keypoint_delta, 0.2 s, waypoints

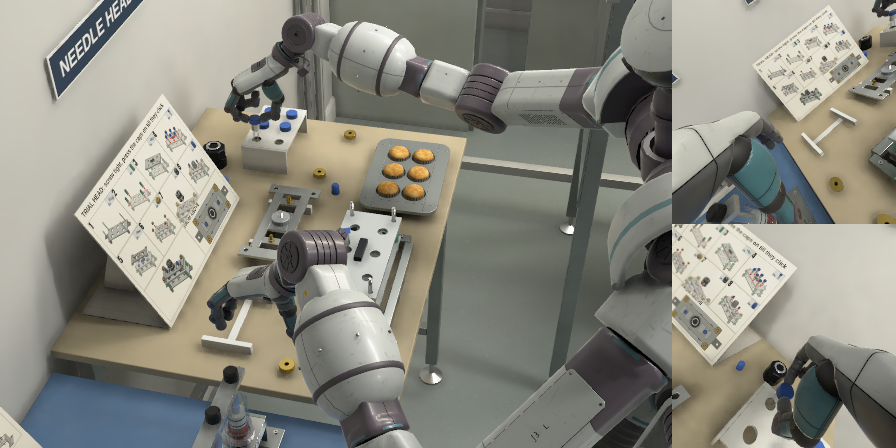R -221 1235 1869, -5 100 1, -100 -5 -2, 11, tips 24 35 133, 26 79 135, 9 56 80. L -158 1185 1153, 0 100 0, 91 0 -42, 119, tips 22 14 152, 30 -130 153, 6 -130 155. Base. Camera 1349, -2 64 77, 100 3 0

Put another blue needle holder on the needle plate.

R519450460491499500513501500t501506498i501494498m500500499 L500501500501500501500501499t500500500i500500501m500499500 B499500500
